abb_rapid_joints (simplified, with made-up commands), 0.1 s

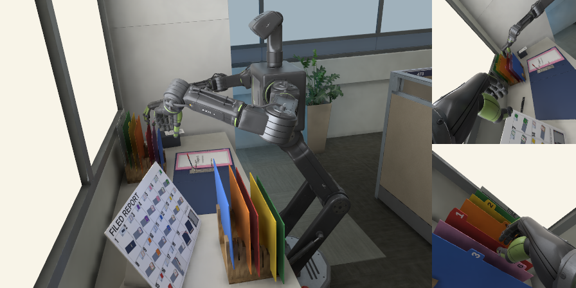R joints 65 56 -68 111 27 -57 61, 589 -228 265, 41 2 -91, 91 7 41, 12, tips 15 34 125, 21 60 125, 4 61 125, -13 61 122, -28 63 109. L joints 96 75 -78 100 130 -69 -46, 441 274 392, 9 -23 -97, -34 91 -25, 29, tips 15 -25 124, 21 -69 125, 4 -69 125, -12 -70 122, -27 -72 109. Torso joints 445. Base. Camera 348 1362 775, -4 -92 -38, -99 7 -7
T_ROB_R: MoveAbsJ [65.0,56.3,-68.4,111.1,26.8,-57.0,61.0], v10, fine, tool0;
T_ROB_R: g_MoveTo 11.8;
T_ROB_R: Set_thumb [14.8,33.7,124.6];
T_ROB_R: Set_index [21.5,60.5,124.9];
T_ROB_R: Set_middle [3.9,60.5,125.4];
T_ROB_R: Set_ring [-12.6,60.8,121.5];
T_ROB_R: Set_little [-27.6,63.0,108.9];
T_ROB_L: MoveAbsJ [96.1,75.1,-78.2,99.7,130.2,-69.3,-45.6], v10, fine, tool0;
T_ROB_L: g_MoveTo 29.3;
T_ROB_L: Set_thumb [14.8,-24.7,124.5];
T_ROB_L: Set_index [21.0,-69.0,125.4];
T_ROB_L: Set_middle [4.1,-69.1,125.2];
T_ROB_L: Set_ring [-12.4,-69.6,121.7];
T_ROB_L: Set_little [-27.3,-71.6,109.3];
Set_torso [445.2];
Set_base [0.0,0.0,0.0];

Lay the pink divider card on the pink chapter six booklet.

T_ROB_R: MoveAbsJ [62.3,57.0,-68.5,111.1,24.4,-54.3,62.5], v150, fine, tool0;
T_ROB_R: g_MoveTo 12.3;
T_ROB_R: Set_thumb [14.8,33.8,124.6];
T_ROB_R: Set_index [21.2,61.1,125.6];
T_ROB_R: Set_middle [3.8,60.9,125.3];
T_ROB_R: Set_ring [-12.5,61.2,121.5];
T_ROB_R: Set_little [-26.9,63.0,109.0];
T_ROB_L: g_MoveTo 28.9;
T_ROB_L: Set_thumb [14.8,-24.8,124.5];
T_ROB_L: Set_index [20.9,-68.1,125.6];
T_ROB_L: Set_middle [4.1,-69.4,125.2];
T_ROB_L: Set_ring [-12.4,-70.3,121.7];
T_ROB_L: Set_little [-27.2,-71.4,109.3];
Set_base [-0.1,0.1,0.0];
